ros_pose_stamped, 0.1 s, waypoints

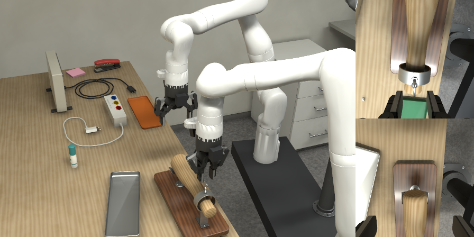R 466 -165 1071, 0 -1 -100, -98 -19 0, 85. L 416 85 1035, 0 0 -100, -96 -28 0, 30. Camera 686 1100 1886, -15 -83 -53, -99 17 1
right_pose: {position: {x: 0.4656, y: -0.1653, z: 1.0715}, orientation: {x: 0.771, y: -0.637, z: 0.001, w: 0.003}}
right_gripper: {position: 0.0854}
left_pose: {position: {x: 0.4157, y: 0.0851, z: 1.0353}, orientation: {x: -0.800, y: 0.600, z: -0.001, w: 0.000}}
left_gripper: {position: 0.0296}

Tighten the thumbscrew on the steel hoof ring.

right_pose: {position: {x: 0.4661, y: -0.1661, z: 1.0717}, orientation: {x: 0.771, y: -0.636, z: 0.004, w: 0.003}}
left_pose: {position: {x: 0.4156, y: 0.0851, z: 1.0256}, orientation: {x: -0.800, y: 0.600, z: -0.001, w: 0.001}}
